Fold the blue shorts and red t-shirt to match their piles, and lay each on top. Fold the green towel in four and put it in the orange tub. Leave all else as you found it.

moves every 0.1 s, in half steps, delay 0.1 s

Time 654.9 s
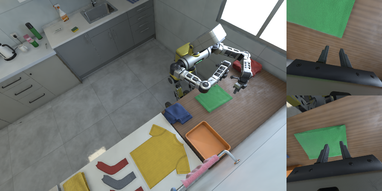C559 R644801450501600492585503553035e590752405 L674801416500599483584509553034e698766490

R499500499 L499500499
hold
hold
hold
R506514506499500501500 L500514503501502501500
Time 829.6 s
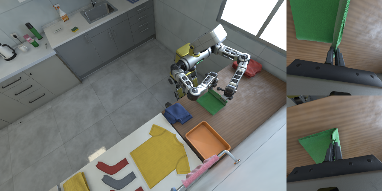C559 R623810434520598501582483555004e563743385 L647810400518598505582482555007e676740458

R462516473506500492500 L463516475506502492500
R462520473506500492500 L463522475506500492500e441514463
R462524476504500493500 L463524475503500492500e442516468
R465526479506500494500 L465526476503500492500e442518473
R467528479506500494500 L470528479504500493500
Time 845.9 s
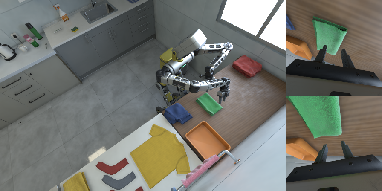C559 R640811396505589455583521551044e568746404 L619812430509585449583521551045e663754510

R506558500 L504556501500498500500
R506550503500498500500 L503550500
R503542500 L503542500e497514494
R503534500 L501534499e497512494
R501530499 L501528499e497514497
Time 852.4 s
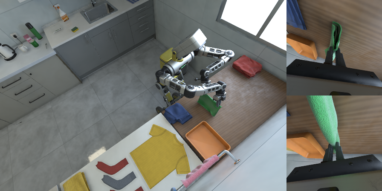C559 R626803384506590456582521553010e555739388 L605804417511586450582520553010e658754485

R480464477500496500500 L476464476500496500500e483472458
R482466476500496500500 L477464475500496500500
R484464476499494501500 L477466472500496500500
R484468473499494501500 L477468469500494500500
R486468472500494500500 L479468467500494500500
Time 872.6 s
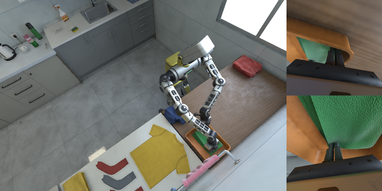C559 R598831292514591461583511555005e539763361 L595831341515590460582511556005e626766422

R500476500 L500474500
R500468500 L500468500
R499464501500500500512 L500464500501500499512
R494458508 L496458507
R489450514501500499512 L490450516500500500521e514470500
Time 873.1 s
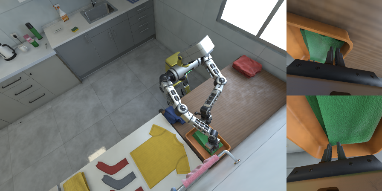C559 R598824293514591461583511555017e537759360 L595823342516590460583510556017e627763422

R486446517 L487446518e516464501
R487446518500500500511 L487446518500500500512
R489448520 L487448518
R489450520 L489450517
R492468511 L492468511
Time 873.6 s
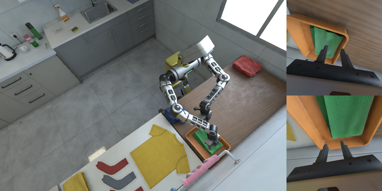C559 R594809297515591461583511555040e526749356 L591809346516590460582511556040e631755422

hold
hold
hold
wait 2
R501502501
hold
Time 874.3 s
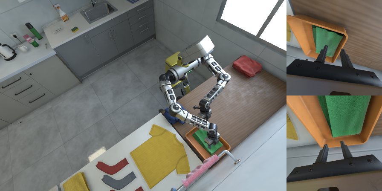C559 R594807298514591461583510555040e524747355 L591806347516590460582510556040e631753422

hold
hold
R496486510503500500508 L510488516503500500508
R490472521504500501520 L518474533504500501519
R487462530504500501500 L525462545506502503500
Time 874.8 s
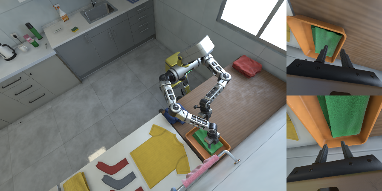C559 R593805300514591462583510555057e523746355 L592805350516591461582510556040e633753423

R484458533507502501512 L530458552508502503531
R483454537508502503500 L534454557511500503500
R480452540508500503508 L535454561511500503509e545466531
R482456541508500503500 L535456564508500503500
R482458541508500503506 L537460562508500503505
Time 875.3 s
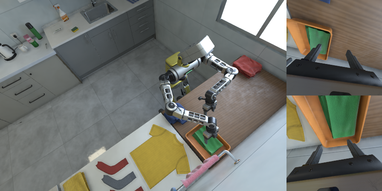C559 R589793310512594468583508556080e516740355 L601793365513594468583508555080e645746430

R479462544507500501500 L540466562508500503500
R477464545507500501505e470474504 L541468564507498501504
R476466550508502503500 L545470568507498501500
R475466554508500503505 L550470572507496501505
R472466557508500503500 L552472575507494501500
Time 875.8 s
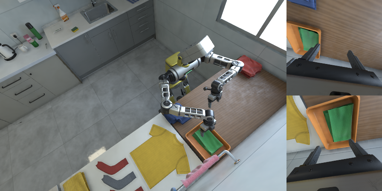C559 R583783322511596474583506556096e508733356 L612784382511596473582506557094e658742442

R469464559508500500504 L554470576507494501504
R470464561508500500500 L557472579507494501500
R470466561508500503503 L558472581507494501503
R472468559508500503500 L557474579507494501500e533486583
R472470559508500503503 L557476579507492501503e527490583
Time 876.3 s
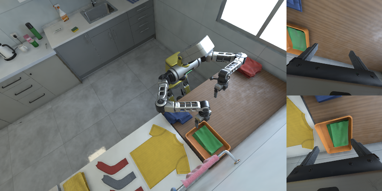C559 R575774337510598480583503556103e499730358 L625777401511597478579504561101e670740461

R473472555507500501500 L555476575506492500500e521498581
R475474551507502501500 L554478571506492500500e517502579
R477478545 L551478568506494500500e511502576
R480478540504500501504 L547480564506494500504e507502572
R483482534504500501500 L540484557506494500500e503500562
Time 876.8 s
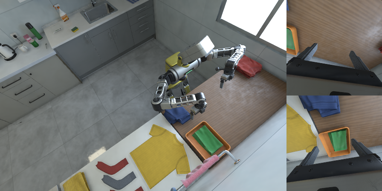C559 R568766352509599486583501555110e493727360 L641770423512598484575502566108e676740484

R487488524504500501500 L535486549504494501500
R493494513 L530488538503496500500
L523490531503498500500
L511494517503498500500
hold
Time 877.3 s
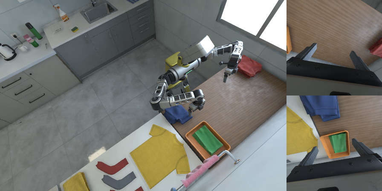C559 R565764357508599488583500556110e491726361 L649766434512598487572500569108e676740498

hold
hold
hold
hold
hold
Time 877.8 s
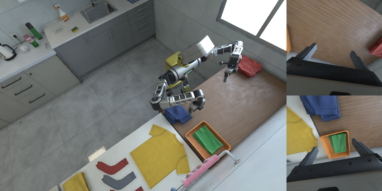C559 R566764357508599488583500556110e491726361 L649766434512599488572500569108e676740498

hold
hold
hold
hold
hold
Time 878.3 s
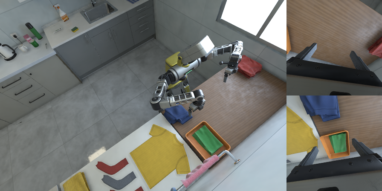C559 R566764357508599488583500556110e491726361 L649766434512599488572500569108e676740498

done
